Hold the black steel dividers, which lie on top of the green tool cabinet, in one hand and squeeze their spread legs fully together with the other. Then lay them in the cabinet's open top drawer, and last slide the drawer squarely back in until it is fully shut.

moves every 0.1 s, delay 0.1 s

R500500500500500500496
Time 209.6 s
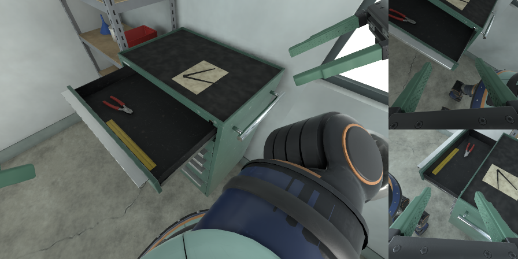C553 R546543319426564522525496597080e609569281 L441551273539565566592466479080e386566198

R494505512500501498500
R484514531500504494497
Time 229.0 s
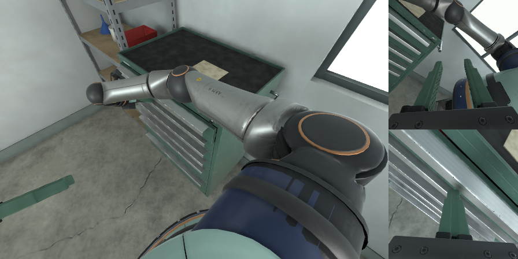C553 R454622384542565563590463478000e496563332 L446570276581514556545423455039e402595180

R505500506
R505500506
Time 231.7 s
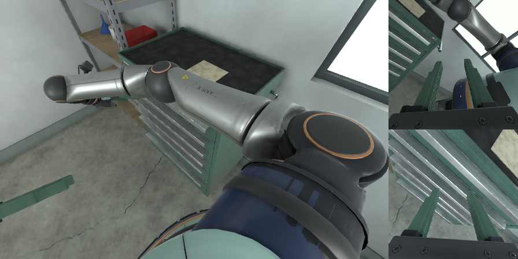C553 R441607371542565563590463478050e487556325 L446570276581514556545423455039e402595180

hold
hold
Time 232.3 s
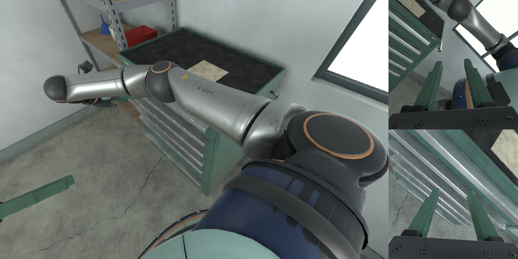C553 R441607371542565563590463478050e487556325 L446570276581514556545423455039e402595180

done
